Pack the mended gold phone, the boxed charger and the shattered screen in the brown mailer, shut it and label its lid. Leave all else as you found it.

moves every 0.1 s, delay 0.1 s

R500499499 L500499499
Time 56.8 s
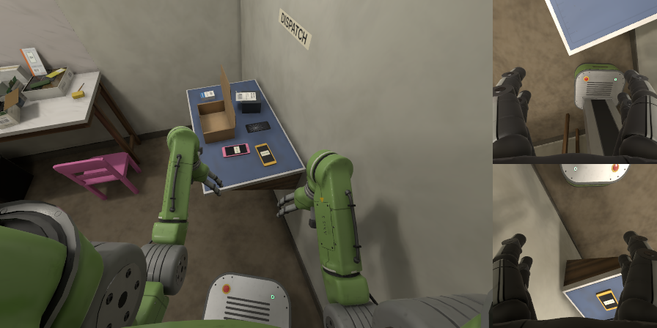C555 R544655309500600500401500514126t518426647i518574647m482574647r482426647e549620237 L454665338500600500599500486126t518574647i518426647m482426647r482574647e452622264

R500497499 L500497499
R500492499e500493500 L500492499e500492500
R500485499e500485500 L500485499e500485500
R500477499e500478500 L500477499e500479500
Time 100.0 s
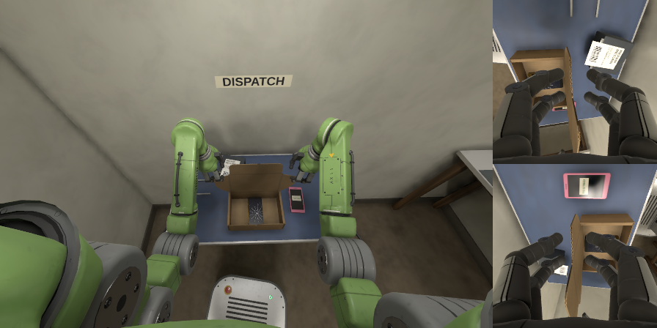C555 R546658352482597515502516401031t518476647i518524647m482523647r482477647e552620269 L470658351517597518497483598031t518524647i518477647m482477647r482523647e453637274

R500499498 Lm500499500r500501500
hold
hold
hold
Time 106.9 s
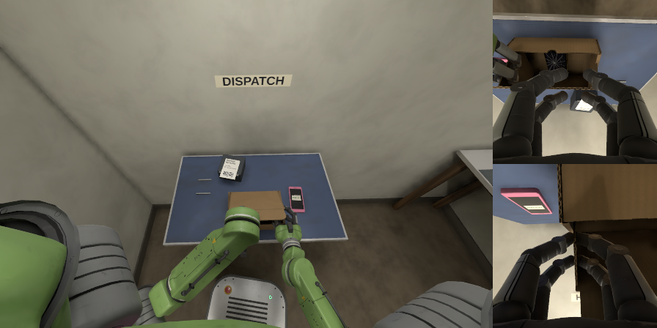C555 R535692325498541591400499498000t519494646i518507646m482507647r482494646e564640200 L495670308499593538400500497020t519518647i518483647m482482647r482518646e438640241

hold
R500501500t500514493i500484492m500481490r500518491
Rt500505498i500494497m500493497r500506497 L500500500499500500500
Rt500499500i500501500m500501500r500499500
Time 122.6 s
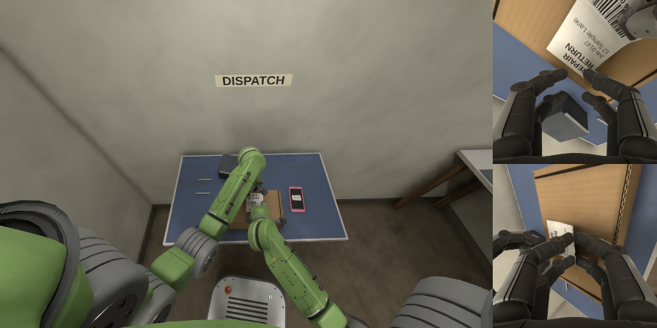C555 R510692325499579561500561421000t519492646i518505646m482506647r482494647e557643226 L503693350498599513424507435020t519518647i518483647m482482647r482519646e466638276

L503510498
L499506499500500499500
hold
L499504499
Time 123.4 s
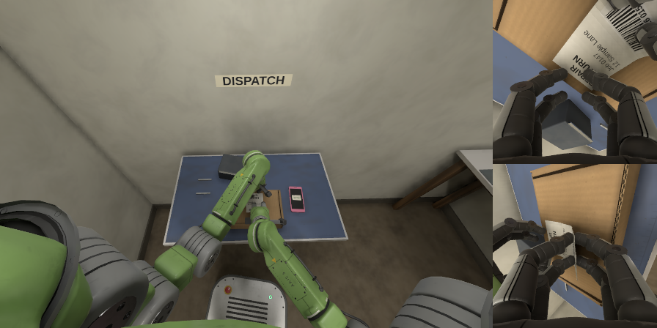C555 R510693326500579561500561421000t519492646i518505647m482506647r482494647e557643226 L505696351499599513424507435019t518518646i518483647m482482647r482519646e467638277

Rt500499500i500501500r500499500
Rt500498500i500502500m500502500r500498500
Rt500497500i500502500m500503500r500497500 Lt500501502
Rt500495500i500507500m500507500r500494500
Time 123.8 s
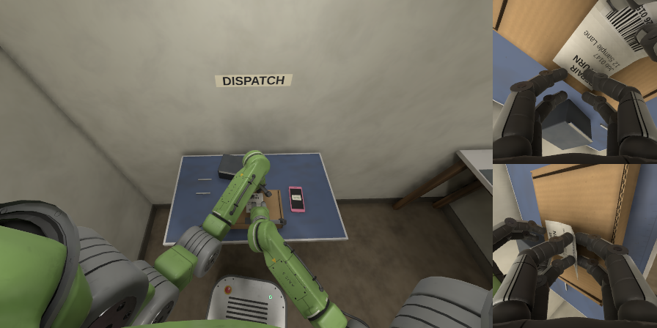C555 R510693326500579561500561421001t519490646i518507647m482508647r482492647e557643226 L505696351499599513424507435019t518518646i518483647m482482647r482519646e467638277

Rm500508500
Rt500498500m500507500
hold
R500500498
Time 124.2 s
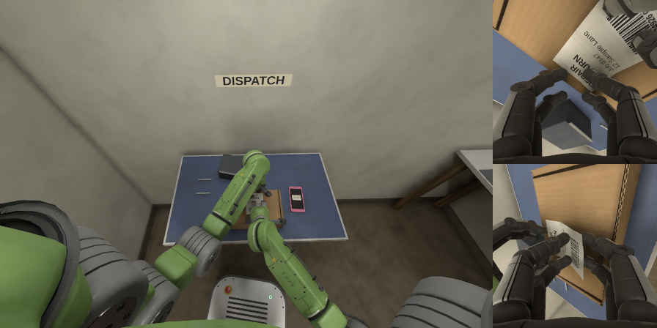C555 R510693326500579561500561421011t519486646i518513647m482515647r482487647e557643226 L505696351499599513424507435019t519518647i518483647m482482647r482519646e467638277

R500499494
R500498489
R500498481499500500500 Lt500501500
R500497475497500500500 Lt499501500
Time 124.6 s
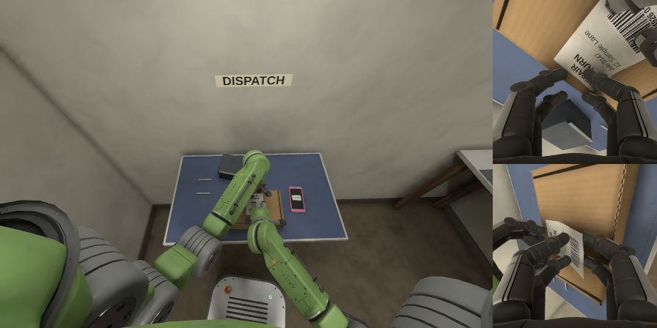C555 R510692324500579561500561421011t519486646i518514647m482514647r482486647e559643225 L505695350499599512424507435020t519518647i518483647m482482647r482519646e467638276

R500497473496499500500
R500498477496499500500m500502499
R500499486
Lt500503501
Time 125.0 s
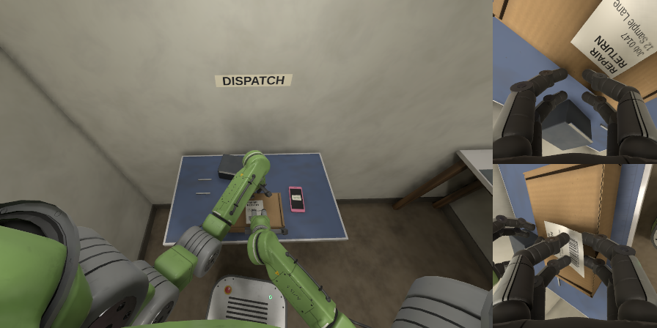C555 R510692314500582558501558418012t519486646i518514647m482516646r482486647e563641222 L505696351499599513424507435018t518516646i518483647m482482647r482519646e466638277

Rm500499500
Lt500504502
hold
Rm500498500
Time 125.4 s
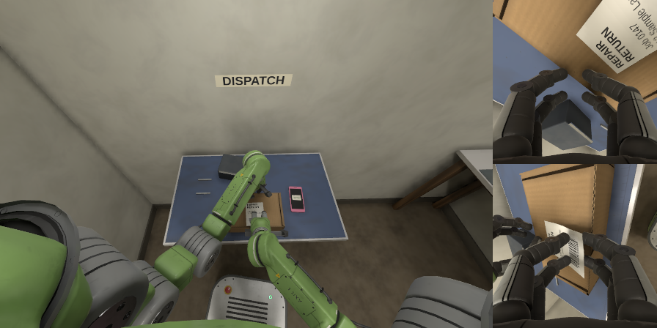C555 R510692314500582557501557418012t519486646i518514647m482516646r482486647e563641222 L505696351499599513424508435018t518517646i518483647m482482647r482519646e467638277

R499501500
R498501501m500498501 Lt500504502
hold
R499500500 Lt500505502
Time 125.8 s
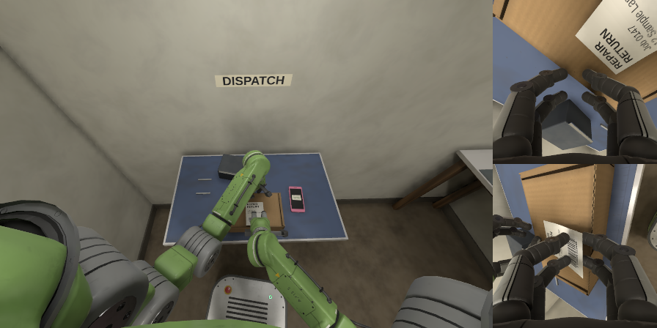C555 R509692314500582557501557418012t519486646i518514647m482514647r482486647e563641223 L505696351499599513424508435018t518517646i518483647m482482647r482519646e466638277

hold
hold
Rt500504500i500494500m500494500r500505500
Lt500505501
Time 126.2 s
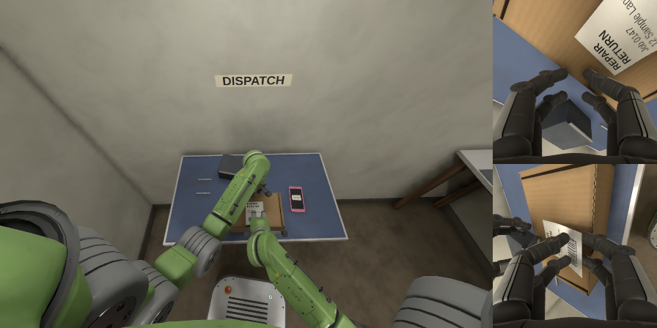C555 R509692314500582557501557418011t519486646i518514647m482513647r482486647e563641223 L505696351499599513424508435019t518517647i518483647m482482647r482519646e466638277

Rt500504501m500494500r500505500
Rt500504500i500494499m500494499r500506499 Lt500506501
Rt500505500i500495500m500499499r500505500
Rt500501499i500498499m500497499r500502499
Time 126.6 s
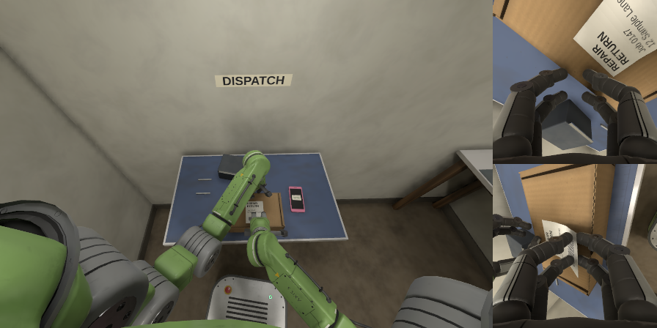C555 R509692314500582557501557418000t519491647i518507647m482507647r482492647e563641222 L505696351499599513424508435019t518518646i518483647m482482647r482519646e466638277

Rt500504498i500494497m500492497r500506497 Lt500505502
Ri500493496m500490496
R500498501i500494497m500492496r500506497 Lt500505503
R500496503m500494497r500507497
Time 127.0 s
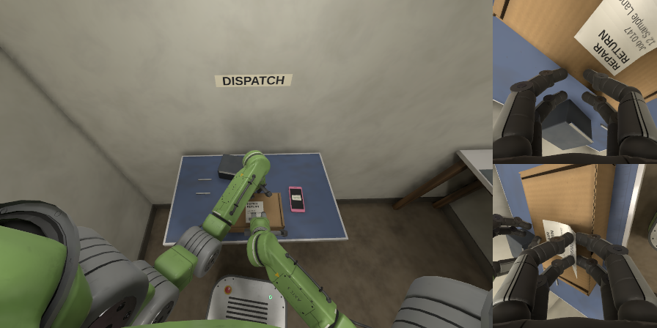C555 R509692314500582558501558418000t519492646i518506646m482505647r482492647e563641222 L505696351499599513424508435019t518518646i518483647m482482647r482519646e466638277

R500490505
R500481505501500500500
R500473504502500500500 Lt500506502
R500467501503500500500
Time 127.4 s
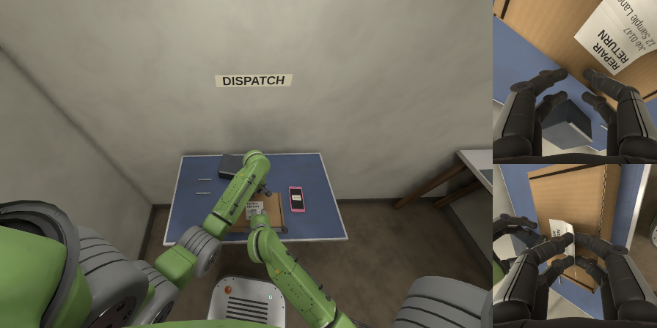C555 R510687316499581558501558419000t519492646i518505646m482505646r482493646e562641223 L505696351499599513424508435019t519518647i518483647m482482647r482519646e467638277

R499465499503500500500
R499469499502500500500
R499479499
R500490500501500500500
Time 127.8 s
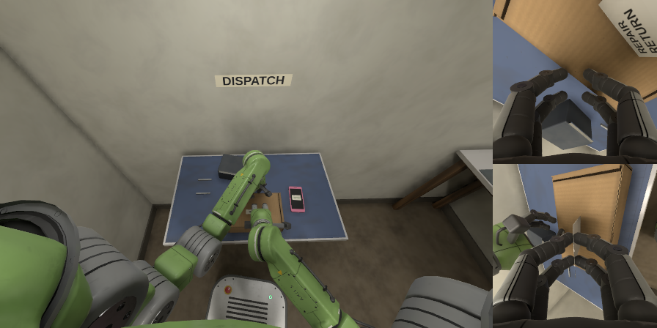C555 R509674317499579561501561421000t519492646i518505646m482505646r482493646e562639224 L505696351499599513424508435020t519518647i518483647m482482647r482519646e466638277

hold
hold
Lt500506501
L497501498t500511501i500494500m500495500r500505501
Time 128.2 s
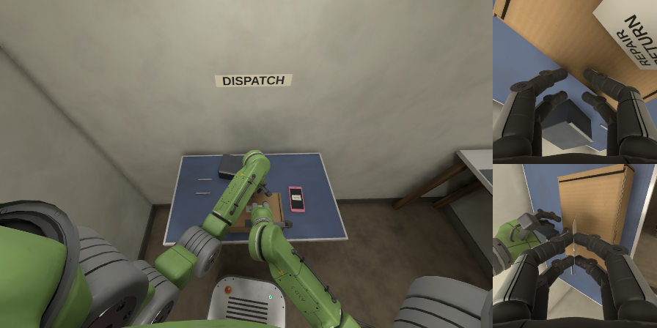C555 R510672317499579561500561421000t519492646i518505646m482505646r482493646e562639223 L505696351499599513424508435020t519518647i518483647m482482647r482519646e466638277

L496495499t500519500i500489500m500489499r500510500
L491487502500502499500t500525500i500484500m500484500r500515501
L483479506500505498500t500520499i500482500m500482500r500518500
L473480501500510496500t500512499i500481500m500482500r500519500
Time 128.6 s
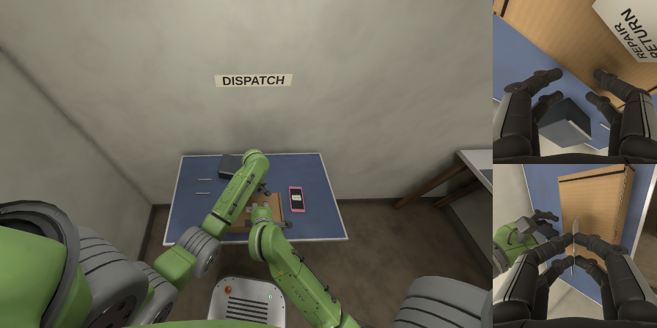C555 R510672316499579561500561421000t519492646i518505646m482505646r482493646e562639223 L503692351500599513423508436053t519539647i518470647m482470647r482529647e465638276

R499500499 L467488491499517494500t500510500i500481500m500481500r500519500
R499500507499500499500 L463497483498522492500t500511500i500481500m500481500r500519500
R499500521497500499500 L462500480498524490500t500515500i500481500m500481500r500519500
R500503532496500500500 L467501482499524490500t500513500i500481499m500482499r500519499
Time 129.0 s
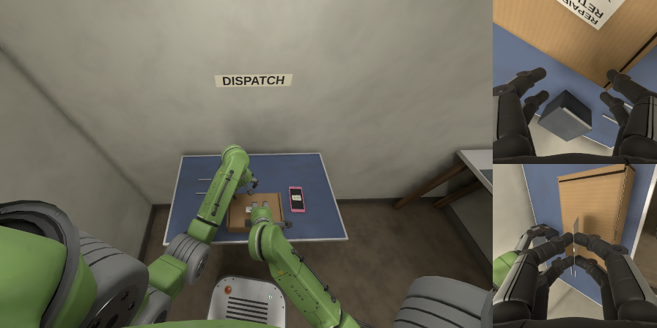C555 R509672319499580561501561420000t519492646i518505646m482505646r482493646e558639226 L490688348512599510411515457090t519554647i518448647m482447647r482552647e456640268

R500508537496500500500 L474504486500523492500t500511500
R500514527497500500500 L486507491501521493500
R500520506499500500500 L497510495502519494500t500503500i500498500m500497500r500502500
R501525488502500500500 L504509497503514496500
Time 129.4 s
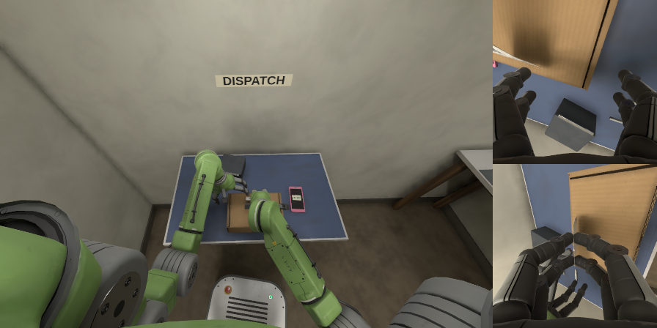C555 R510677331499583556501556417000t519492646i518505646m482505646r482493646e552641232 L482690342527596504405527487119t519567647i518432646m482433646r482568646e454642264

R501527479503500500500 L506508496502509498500
R501527480504500500500 L505506496501504499500
R500526484503500500500 L504505496
R500522490503499500500 L504505497
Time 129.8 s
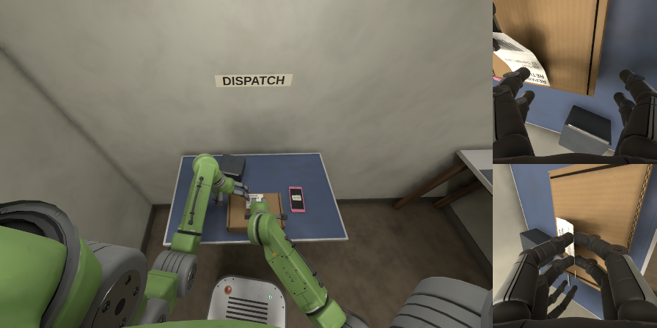C555 R509688325500580559501559420000t519492646i518505646m482505646r482493646e557643226 L483693341530595503405530499120t519568647i518432646m482432646r482568647e453643264

R500515495 L504505497
R500508497501500501500 L504505496
Rt500504498i500496498m500495498r500507497 L503505495
L503506495
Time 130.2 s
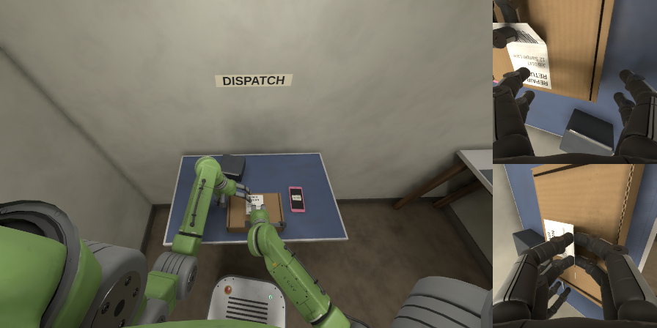C555 R510693322499579561501561421000t519492646i518505646m482505646r482493646e559643224 L485696340530595503405530498120t519568647i518432647m482432646r482568647e453643262

L503506496
L503507497
L501506498
R500500499 L501505498
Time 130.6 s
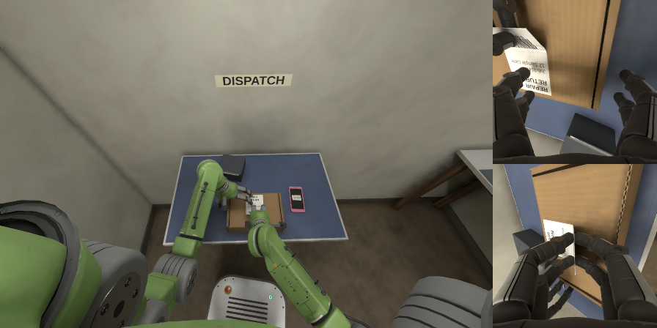C555 R510693323499579561501561421000t519493646i518506646m482505646r482493646e559643225 L486699339530595503405530499120t519568647i518432647m482432646r482568647e453644261

hold
hold
hold
hold
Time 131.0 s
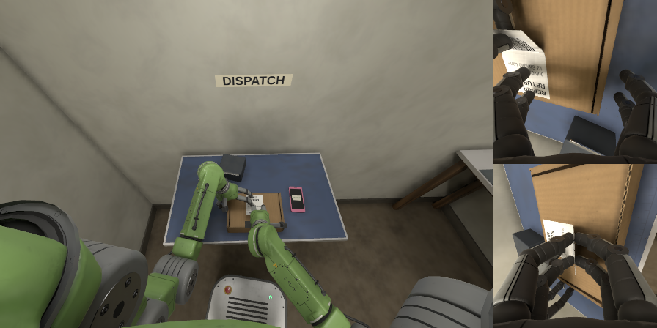C555 R510693322499579561501561421000t519493646i518506646m482505646r482493646e559643224 L487700339530595503405530498120t519568647i518432647m482432646r482568647e453644261

hold
L500499498
hold
hold
hold
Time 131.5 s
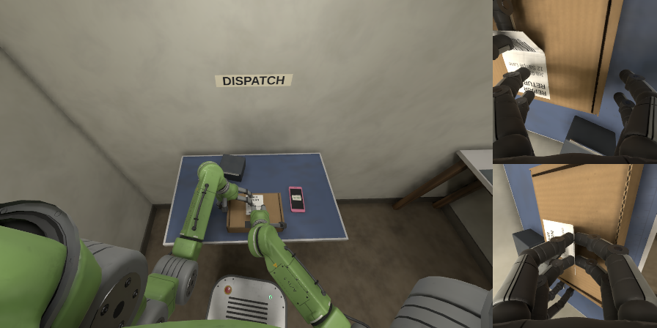C555 R510693322499579561501561421000t519493646i518506646m482505646r482493646e559643224 L487699338530595503405530498120t519568647i518432647m482432646r482568647e453644261

R500499499t500502499i500498499m500498499r500504498 L500503499
R500498499t500501500i500499500m500499500r500501500 L501507498
R500498500t500499500i500501500m500501500r500499500 L502509498
R500498500t500498500i500502500m500502500r500498500 L501509498
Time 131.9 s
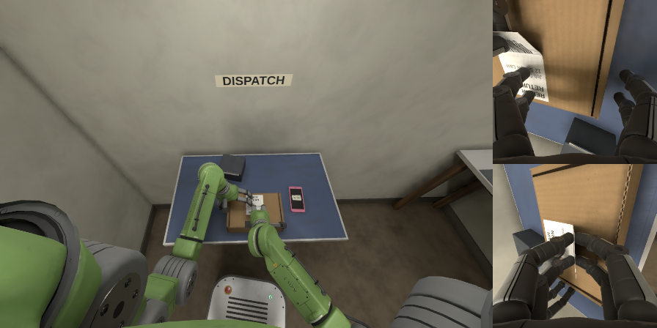C555 R510693323499579561501561421000t519492646i518507646m482506647r482492647e559643225 L487702338530595503405530498120t519568647i518432646m482432646r482568647e453644261

R500498500499500500500t500497500i500502500m500503500r500497500 L500506499
R499498500t500497500i500503500m500502499r500496500 L500504499
R499497500t500494500i500507500m500508499r500493500 Lm500502501
Ri500507500m500508499 L500503498500500501500i500502501
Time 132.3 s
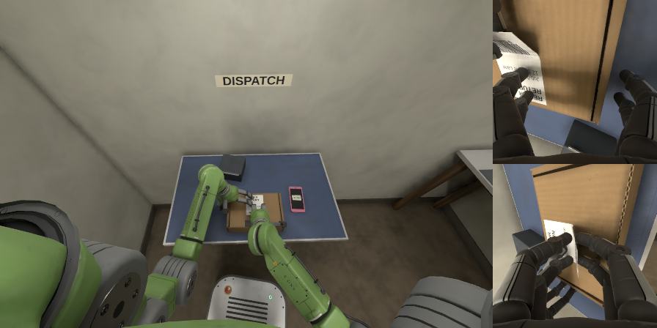C555 R510693323499580560501560420006t519488646i518510646m482512647r482488646e559643225 L487703338532595503405532499122t519568647i518430646m482430646r482568647e453645261

R499498500500500500500m500507498 Li500503501m500503501
Rm500504498
Lm500504501
R500498498 Li500504502
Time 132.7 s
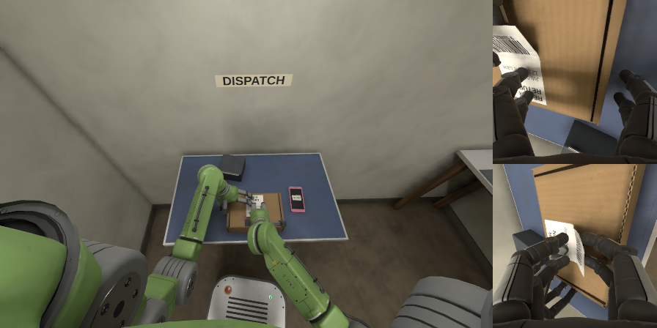C555 R510693323500580560501560420014t519485646i518515646m482519646r482484646e558643225 L487703338532595503405532499122t519568647i518430646m482430646r482568647e453645260

Rm500499499 Lm500504501
L500505499
Ri500501500m500497500 L500507499i500505502m500505502
Rm500497500 L499508498
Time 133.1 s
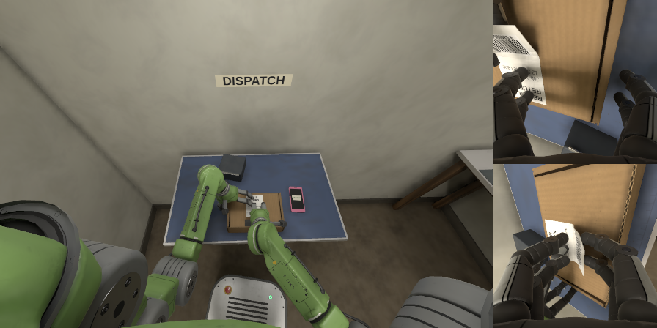C555 R510693324499580560501560420015t519485646i518515646m482519646r482484646e558643226 L487703339533594503406533499122t519568647i518429646m482430646r482568647e453645261

Rm500497500 L499508498i500506502
R500499498498500500500m500497500 Li500507502m500507502
R500499497496500500500 Li500508502
R500499493493500500500 L500507498i500509503m500508503
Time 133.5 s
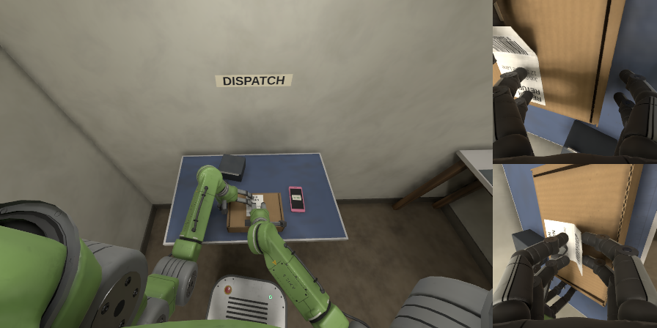C555 R510693323500581558501558419015t519485646i518516646m482516647r482484646e558643226 L487704339534594504406534499123t519568647i518429645m482429646r482568647e453645261

R500499489490500500500m500498499 Li500510503m500509503
R500498486489500500500
R500497486490499501500 Li500512503m500511503
Rm500501499 Li500513504
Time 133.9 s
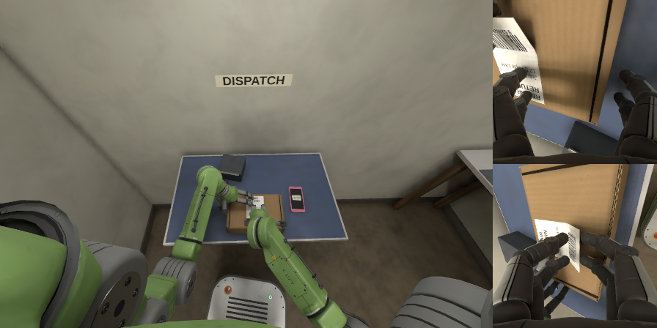C555 R510692318499588547501547412015t519485646i518516646m482514646r482484646e556642228 L487704339534594504406534500123t519568647i518428645m482429645r482568647e453645261

R500500498498500500500m500502500 Li500513504m500512504
Li500513504m500512504
L498507499499500504500i500514504m500512504
Lm500513503
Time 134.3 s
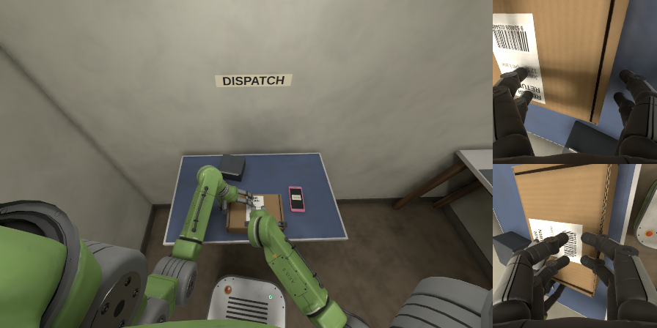C555 R509692317499589546501546411015t519485646i518516646m482516646r482484646e556642228 L487704339534594504406534500122t519568647i518429646m482430646r482568647e453645261

Li500515504
Lm500514503
Li500515504m500514504
R500501501 Li500516504
